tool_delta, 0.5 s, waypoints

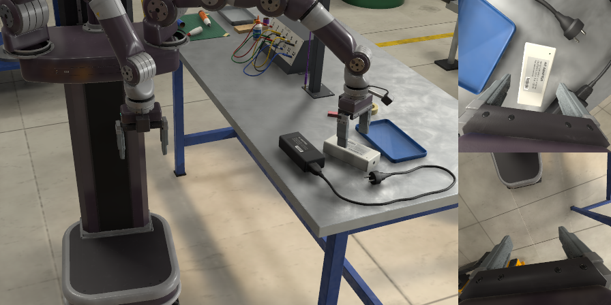R -196 837 1317, 0 100 0, 98 0 22, 94. L 364 881 1484, 6 100 -5, -69 0 -73, 94. Camera 955, 1 54 84, 100 -2 0

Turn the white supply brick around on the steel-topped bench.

R500500500500500500500 L500501554500500500500
